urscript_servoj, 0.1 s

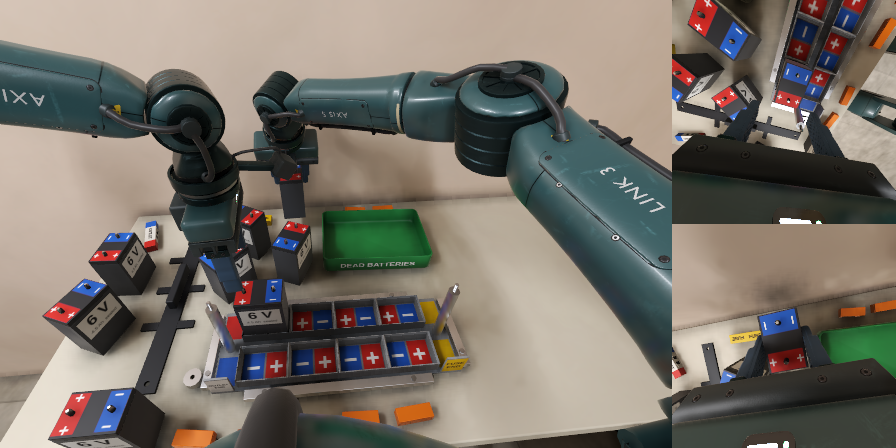R joints 99 2 -109 53 -92 66 -122, 657 -16 135, 42 -2 -91, -6 -100 -1, 47. L joints 123 24 -119 108 -65 69 -19, 407 74 168, 0 0 -100, -100 1 0, 67. Torso joints 350. Base. Head -10 42. Camera 112 -15 485, 73 -13 -67, -17 -98 0
servoj([1.7249, 0.0321, -1.9059, 0.9243, -1.6070, 1.1467, -2.1365]) # right
rq_move(146) # right
servoj([2.1411, 0.4172, -2.0703, 1.8843, -1.1276, 1.2086, -0.3273]) # left
rq_move(100) # left
set_torso([0.350])
set_base([0.000, 0.000, 0.0000])
set_head([-0.1752, 0.7332])

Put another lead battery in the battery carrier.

servoj([1.8316, 0.0440, -1.8618, 0.9392, -1.5584, 1.2470, -2.1454]) # right
rq_move(169) # right
servoj([2.1724, 0.5242, -2.1258, 1.8497, -1.1191, 1.2431, -0.2694]) # left
set_torso([0.351])
